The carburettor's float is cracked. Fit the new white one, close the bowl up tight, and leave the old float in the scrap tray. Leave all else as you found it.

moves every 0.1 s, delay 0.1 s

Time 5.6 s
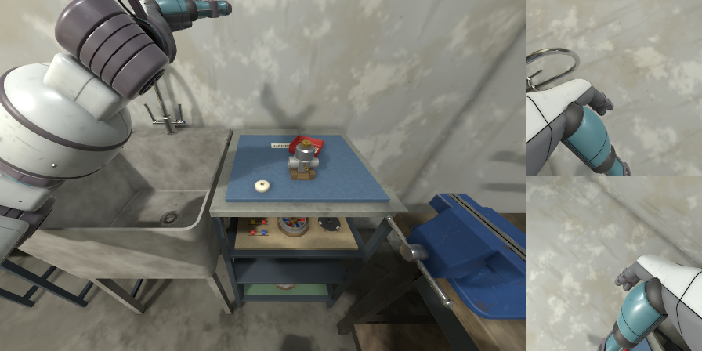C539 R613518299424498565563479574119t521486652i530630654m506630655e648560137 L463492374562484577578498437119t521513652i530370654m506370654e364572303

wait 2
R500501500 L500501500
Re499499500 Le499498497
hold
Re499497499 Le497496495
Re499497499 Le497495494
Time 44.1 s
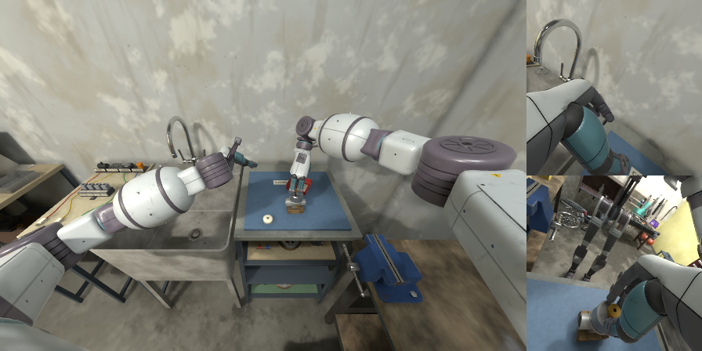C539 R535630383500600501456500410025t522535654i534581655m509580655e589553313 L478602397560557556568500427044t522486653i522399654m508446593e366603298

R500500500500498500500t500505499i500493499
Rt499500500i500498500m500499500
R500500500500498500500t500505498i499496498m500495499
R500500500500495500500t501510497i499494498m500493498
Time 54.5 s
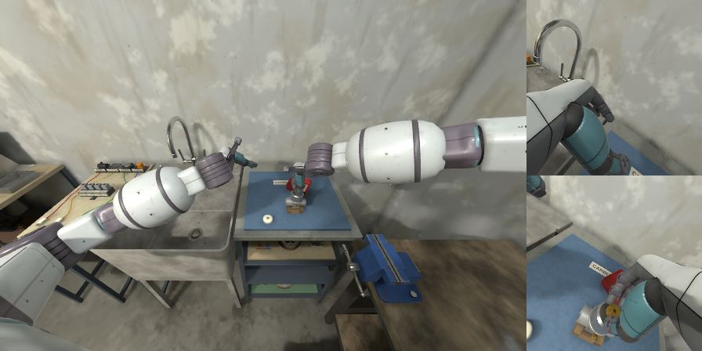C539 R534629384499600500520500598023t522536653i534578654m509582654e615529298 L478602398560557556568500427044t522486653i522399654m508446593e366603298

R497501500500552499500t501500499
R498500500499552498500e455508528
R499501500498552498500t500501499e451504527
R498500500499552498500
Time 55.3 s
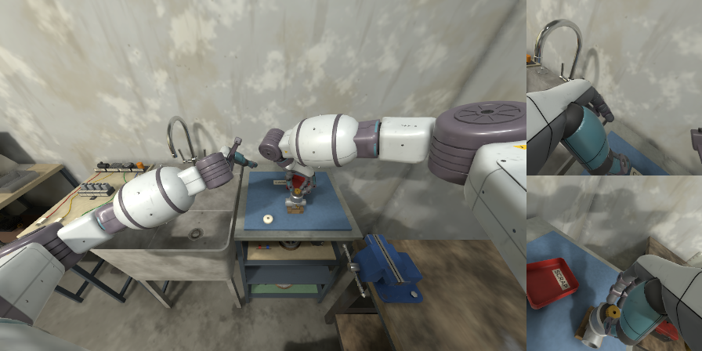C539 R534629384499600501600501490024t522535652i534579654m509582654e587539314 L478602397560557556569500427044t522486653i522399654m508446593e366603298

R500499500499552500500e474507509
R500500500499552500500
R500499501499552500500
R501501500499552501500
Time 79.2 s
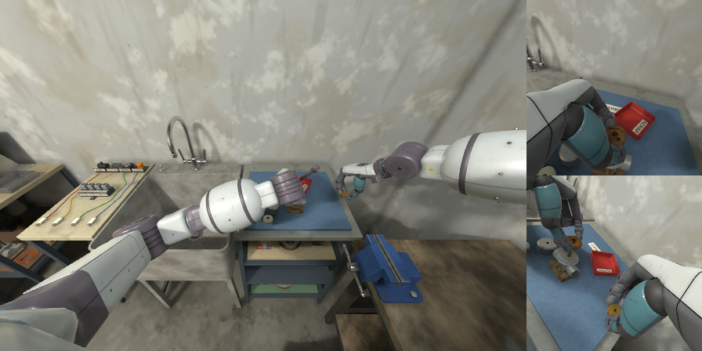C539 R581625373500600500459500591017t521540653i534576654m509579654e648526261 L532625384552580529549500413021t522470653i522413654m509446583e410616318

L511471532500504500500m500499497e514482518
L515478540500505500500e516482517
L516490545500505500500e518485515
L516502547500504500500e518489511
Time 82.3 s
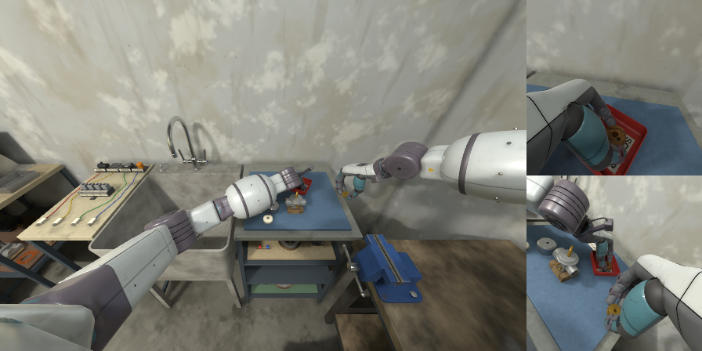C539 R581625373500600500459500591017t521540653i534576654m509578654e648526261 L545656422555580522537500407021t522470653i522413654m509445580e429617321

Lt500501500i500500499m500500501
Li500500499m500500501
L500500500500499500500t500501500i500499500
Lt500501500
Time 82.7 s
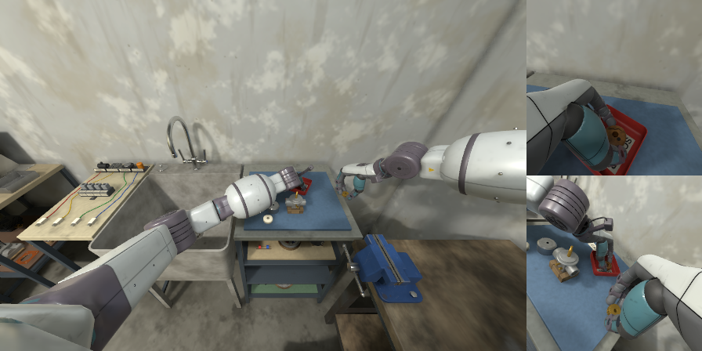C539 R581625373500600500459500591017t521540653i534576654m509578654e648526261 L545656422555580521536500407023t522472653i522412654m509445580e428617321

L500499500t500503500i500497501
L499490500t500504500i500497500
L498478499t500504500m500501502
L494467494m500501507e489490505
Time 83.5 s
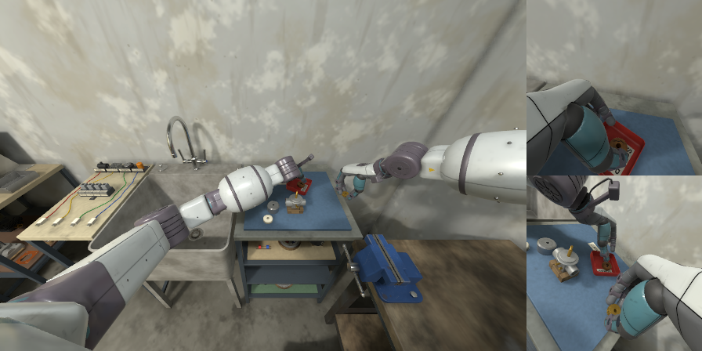C539 R580625372500600500459500591017t521540653i534576654m509578654e648526260 L540639417556579524539500408029t522477653i522408654m509446589e421613323

L471472465501497497500i499499500e465501489
L468482462501496497500e463505484
L466490459501496497500e462507479
L465498458501496497500m500500501e460508475
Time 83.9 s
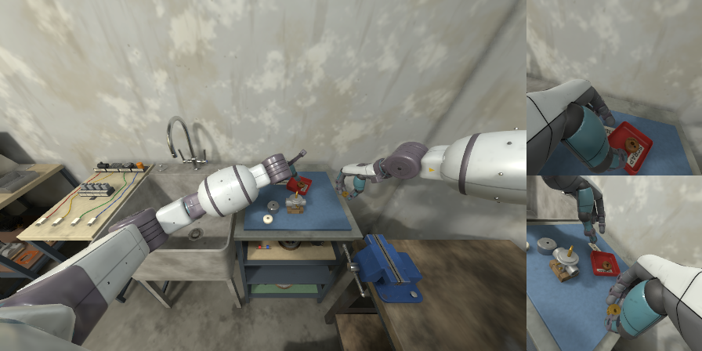C539 R581625372500600500459500591017t521540653i534576654m509578654e648526260 L526625400558576530545501411030t521477653i522407654m509446592e402614315

L464500458502495496500e460507473
L464502457502495496500e461506472
L465503457501496497500e462504471
L465506458501496497500e463503469
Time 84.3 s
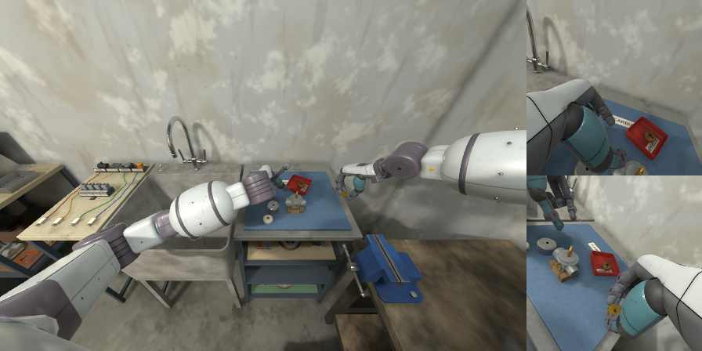C539 R581625372500600500459500591017t521540653i534576654m509578654e648526260 L511625382560572536551501414030t521477653i522407654m509446593e385617303

L466510459501495496500e463501466
L467521461501495497500e465502464
L470528465502496497500e467502463
L477536470501497498500e474504465
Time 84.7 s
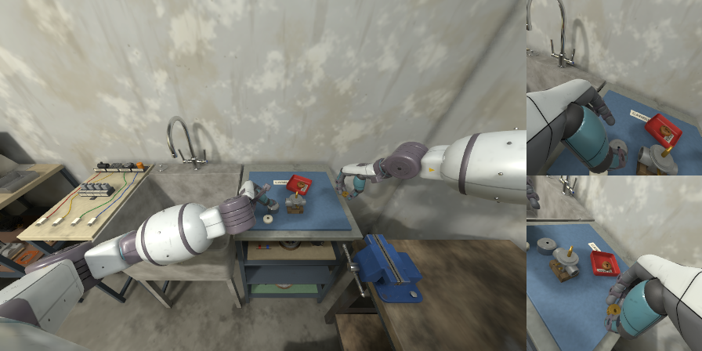C539 R581625373500600500459500591017t521540653i534576654m509578654e648526260 L498629367560568542557500418030t521477653i522407654m509446593e373617292

L484537478501497498500e483506470
L495532491e495508482
L504528500e504510493
L505515504e505507499
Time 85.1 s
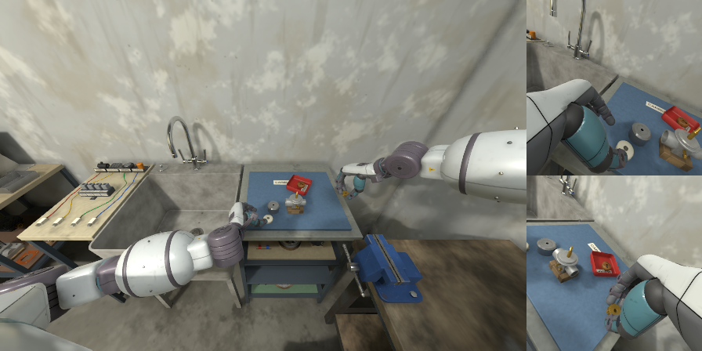C539 R581625373500600500459500591017t522540653i534576654m509578654e649526261 L491644358561566545560500420030t521477653i522407654m509446593e366620280

L502505502
hold
hold
hold
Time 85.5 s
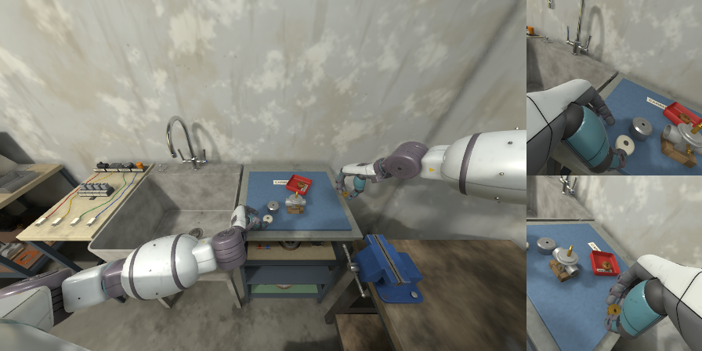C539 R580625372500600500459500591017t522540653i534576654m509578654e648526260 L492647359560566545560500420030t521477653i522407654m509446593e367622279

hold
L504507505t500502500i500498500
L509513509t500503500i500497500
L513518512
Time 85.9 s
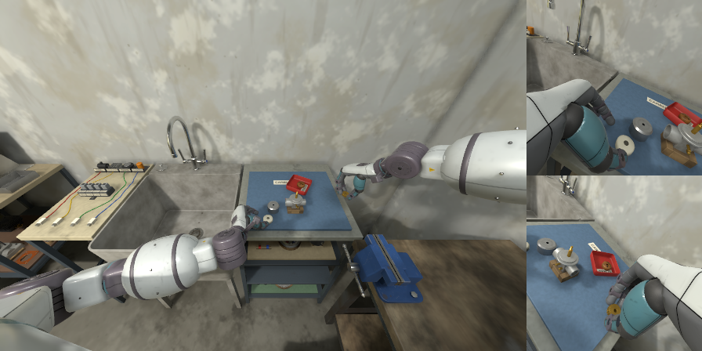C539 R580625372500600500459500591017t522540653i534576654m509578654e648526260 L493649360560566545560500420031t521478653i522406654m509446593e369623280

L515519513
L513516510e514508504
L509511506
L504505503
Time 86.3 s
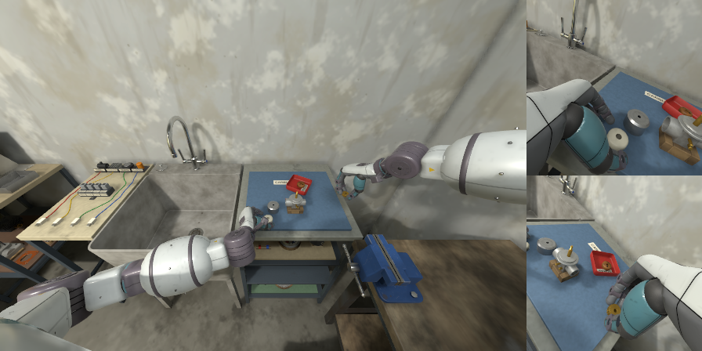C539 R580625372500600500459500591017t522540653i534576654m509578654e648526260 L498656364560566545560500420034t521479653i522404654m509446593e374627281

hold
L500501500
L500501500
Lt499497500i500501500
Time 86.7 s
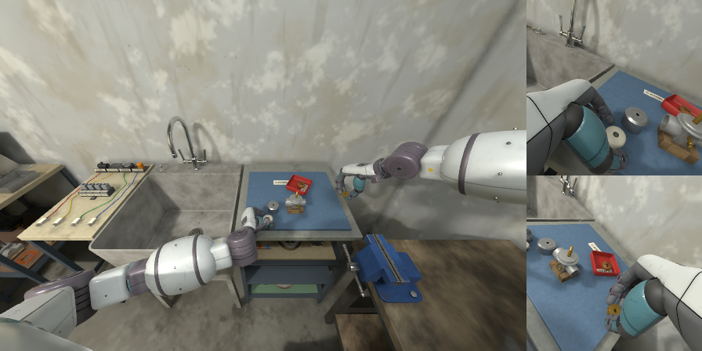C539 R581625373500600500459500591017t522540653i534576654m509578654e648526261 L500658365561566545560500420034t522479653i522404654m509446593e376628281

Lt499494500i500504500
hold
Lt499495500i500504500
Lt499495499i500504500
Li500504500
Lt498496500i500504500
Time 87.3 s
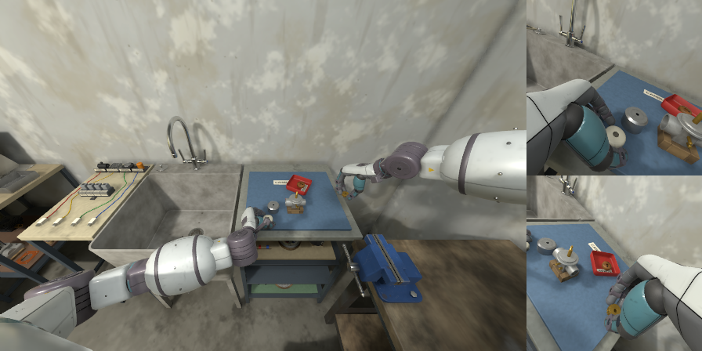C539 R581625373500600500459500591017t522540653i534576654m509578654e648526261 L500658365561566545560500420026t523474653i522408655m509446593e376628281

Lt499497500i500505500
Lt499497500i500505500
Lt499500500i500501500
Lt499496499i500504499m500500499
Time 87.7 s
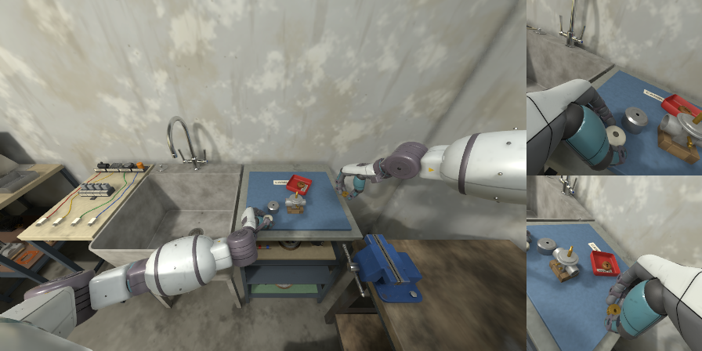C539 R581625373500600500459500591017t522540653i534576654m509578654e648526261 L500658365561566545560500420023t523472653i522411655m509446593e376628281

Lt499492498i501508498m500500496
L500500500t500488498i502511498
L499493500i501510498m500500496
L499485501m500500496
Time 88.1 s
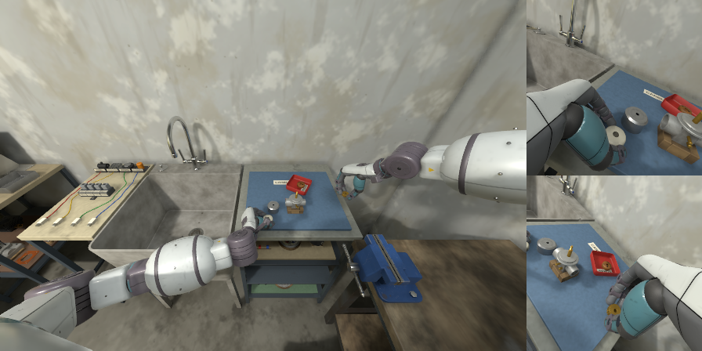C539 R581625373500600500459500591017t522540653i534576654m509578654e648526261 L500657365560566545560500420020t522470653i523413654m509446589e375628281

L500479501t501491498i501509498m500500496
L503477501t500495499i500505499m500500496e500494510
L510474504500502500500t500496499i500504499m500500496e506494516
L518472508500504500500e513496520
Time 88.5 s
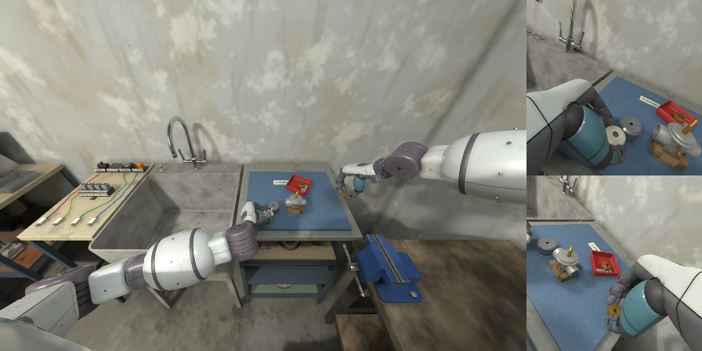C539 R581625373500600500459500591017t522540653i534576654m509578654e648526261 L501648366561566545560500420021t522470653i522412654m509446584e376626284

L526469512500504500500m500499498e520498523
L530467514500505500500t501495499e524497526
L529468513500505500500t501494499i501506499m500499498e524495526
L525473510500505500500t501493499i501508499e521495523
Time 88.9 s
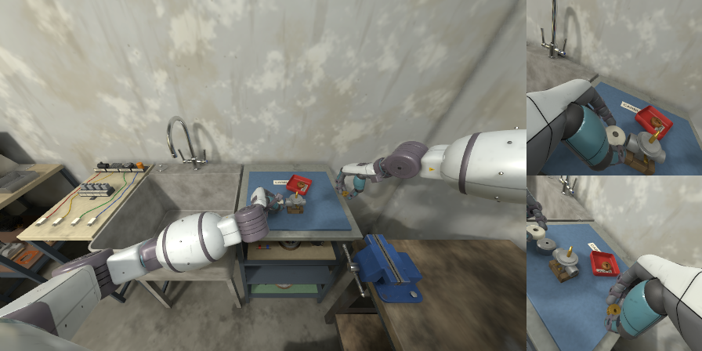C539 R581625373500600500459500591017t522540653i534576654m509578654e648526260 L512635371564566541554500416021t522470653i522412654m509445582e383625294

L519478508500504500500t501492499i501509499m500499498e517496517
L513485506t501490498i501510498e512497511
L507491504500501500500t501491499i501508499m500500499
L503496501t501495499i500504499
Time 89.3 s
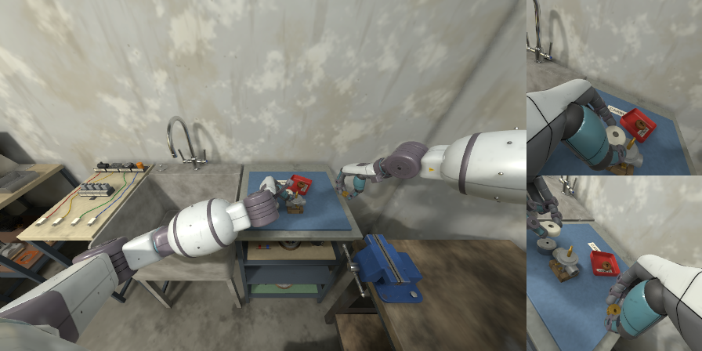C539 R581625373500600500459500591017t522540653i534576654m509578654e648526260 L520626374565566538550500413021t522470653i522413654m509444579e391623302

L501499500t501496499m500500501
Rt501510497m500495499
Lm500500502
hold
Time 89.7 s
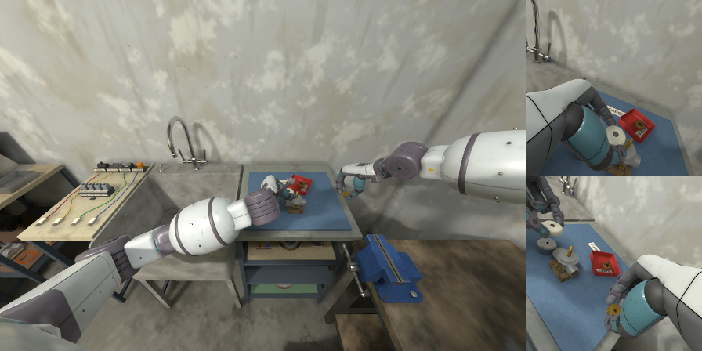C539 R581625373500600500459500591017t522540653i534576654m509579655e648526260 L520626374565566537550500413022t522470653i522412654m509444580e392623302

Lt501494499i501506499m500501500
Lt501493499i501507499m500500499
L501500501t501491499i501509499m500500498
L507501505t501490498i501510498
L514502510t501491498i501509498
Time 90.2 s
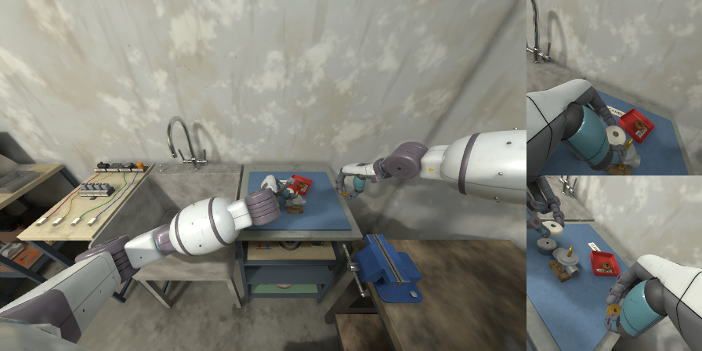C539 R581625373500600500459500591017t522540653i534576654m509579655e648526261 L522626375565566537550500413021t522470653i522413655m509444579e394623303

L520502514t501495499i501505499
L522503516t500496500i500504500e522502511
L518506512m500500501e516501508
L510508508i500505499m500500502
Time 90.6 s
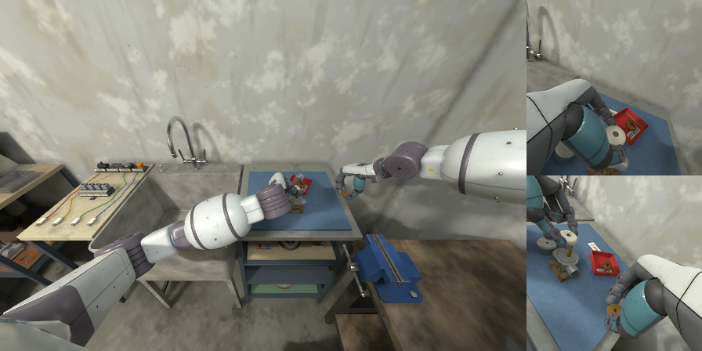C539 R580625372500600500459500591017t522540653i534576654m509579655e648526260 L530627381565566537550500413022t522470653i522412655m509444579e402624307

L504510503t501496499
L501512500
L500511499
L500509500
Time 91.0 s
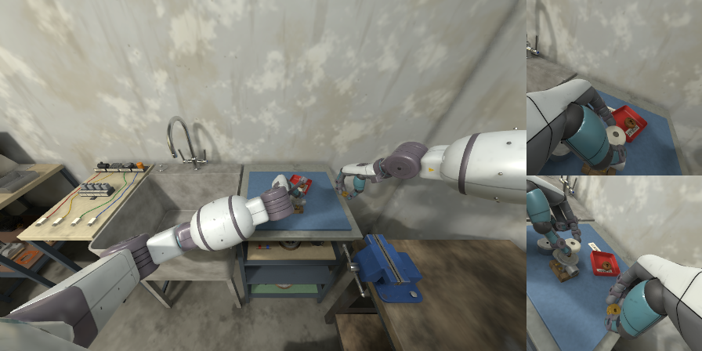C539 R581625373500600500459500591017t522540653i534576654m509579655e648526261 L531632382565566537550500413022t523471653i522413654m509444581e403626306

L500506500
hold
Rt500509498m500494497
hold
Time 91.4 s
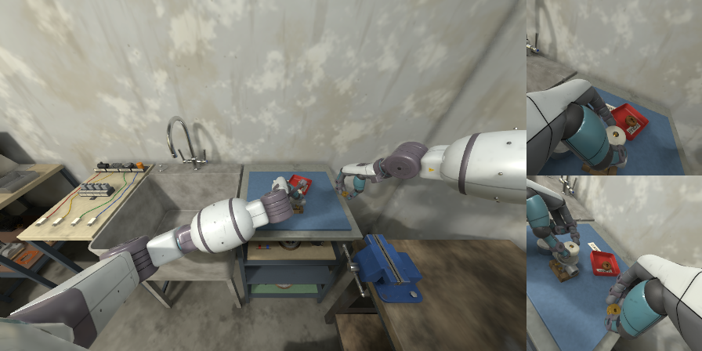C539 R581625373500600500459500591017t522540653i534576654m509579655e648526260 L531634382565566537550500413022t523471653i522413654m509444581e403627305

hold
L500504500
L500508501
L500510500e498501498
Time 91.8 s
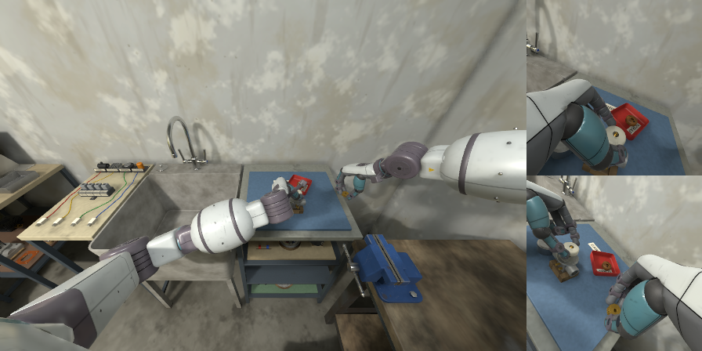C539 R581625373500600500459500591017t522540653i534576654m509579654e648526261 L531635382565566537550500413022t523471653i522413654m509444581e403627304

L500509500e498501499
L500507500e498502498
L500507500e499502497
hold
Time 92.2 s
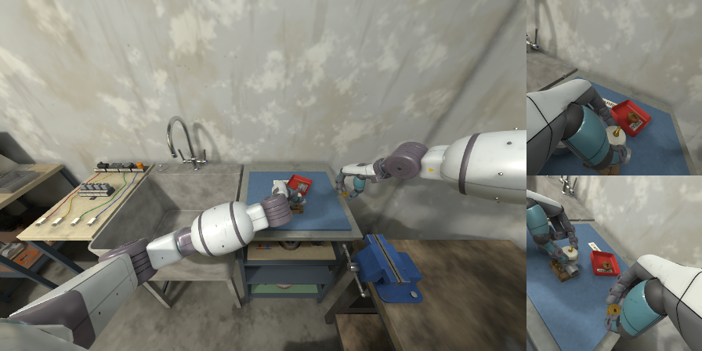C539 R581625372500600500459500591017t522540653i534576654m509579654e648526260 L531639382565566537550500413022t523471653i522413654m509444581e403628303

hold
hold
hold
Lt500496500i500503500
L500500500501501500500t500499500i500501500
